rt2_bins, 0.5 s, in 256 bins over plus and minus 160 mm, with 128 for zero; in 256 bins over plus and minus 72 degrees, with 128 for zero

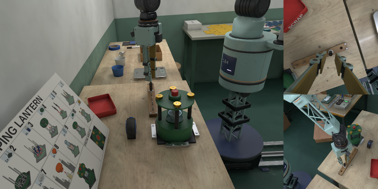R 724 130 108, 0 0 -100, -75 -66 0, 33. Base. Camera 1049 998 525, -26 -83 -49, -94 33 -6

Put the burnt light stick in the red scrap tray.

0 129 128 92 128 128 128 208 128 128 128
